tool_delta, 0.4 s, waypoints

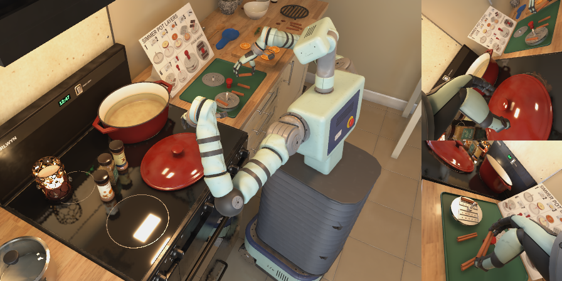R 164 982 1397, 1 100 1, -99 1 -12, 57, tips 12 4 104, 20 74 105, 5 74 105. L -60 890 913, 0 100 0, 54 0 -84, 62, tips 13 -2 104, 20 -77 106, 5 -76 105. Base. Camera 1996, 0 71 70, 100 -1 0

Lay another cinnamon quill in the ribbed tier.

R569576505499502567485t501512500i499493500m500494500 L499500500500500500500t501501501i500500500m500500500 B500500500
